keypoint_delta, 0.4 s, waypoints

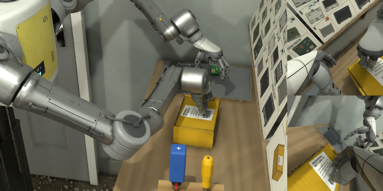R 210 784 1162, 25 97 6, 15 -10 98, 19, tips 16 33 134, 26 68 136, 6 68 135, -11 43 72. L 251 715 1295, 4 100 -2, -94 4 33, 79, tips 11 -3 134, 25 -99 136, 7 -99 135, -11 -43 72. Base. Camera 880, 0 53 85, 100 1 0

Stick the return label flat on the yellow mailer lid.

R524511492499501496500500504t500499500i500499500m500500500r500500499 L445467546521509497524487484t500500500i500500500m500500500r500500500 B500500500
